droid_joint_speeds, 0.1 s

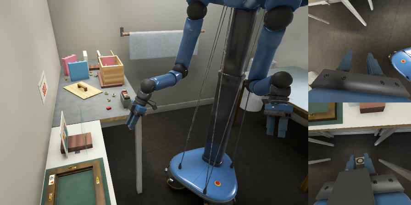R joints -4 16 82 -10 -72 26, 640 -214 98, 46 -13 -88, -35 -94 -4, 27. L joints 30 -13 137 0 -94 115, 381 392 210, 43 25 -87, -46 -77 -45, 44. Torso joints 806. Base. Camera 1226 433 717, -67 -56 -49, -65 76 2

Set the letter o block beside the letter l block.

[0.19, -0.20, 0.38, -0.16, -0.28, 0.45, 1.00, 0.00, 0.00, 0.00, 0.00, 0.00, 0.00, 0.53, 0.000, 0.000, 0.000, 0.00]
